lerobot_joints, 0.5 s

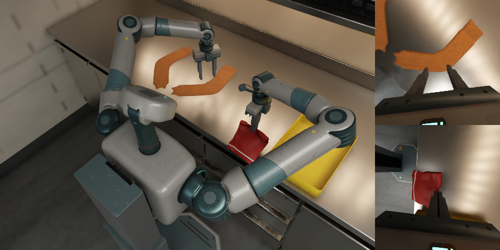R joints 109 27 -108 108 -72 77 -14, 539 -92 1000, -8 0 -100, 100 0 -8, 2. L joints 117 38 -123 89 111 -75 -80, 666 281 1019, 0 0 -100, 84 -54 0, 60. Torso joints 697. Base. Camera -229 -490 2060, 43 47 -77, 67 -74 -7
{"right_j1.pos": 109.0, "right_j2.pos": 27.0, "right_j3.pos": -108.0, "right_j4.pos": 108.0, "right_j5.pos": -72.1, "right_j6.pos": 77.4, "right_j7.pos": -14.2, "right_grip.pos": 2, "left_j1.pos": 116.6, "left_j2.pos": 37.7, "left_j3.pos": -123.3, "left_j4.pos": 89.2, "left_j5.pos": 111.5, "left_j6.pos": -74.7, "left_j7.pos": -80.4, "left_grip.pos": 47, "t1.pos": 697.3, "forward.pos": 0.0, "left.pos": 0.0, "turn_left.pos": 0.0}

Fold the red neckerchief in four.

{"right_j1.pos": 103.0, "right_j2.pos": 22.5, "right_j3.pos": -110.5, "right_j4.pos": 91.5, "right_j5.pos": -77.7, "right_j6.pos": 74.7, "right_j7.pos": -24.7, "right_grip.pos": 0, "left_j1.pos": 116.6, "left_j2.pos": 37.7, "left_j3.pos": -123.2, "left_j4.pos": 89.1, "left_j5.pos": 111.6, "left_j6.pos": -74.8, "left_j7.pos": -80.5, "left_grip.pos": 47, "t1.pos": 696.6, "forward.pos": -0.1, "left.pos": 0.0, "turn_left.pos": 0.0}
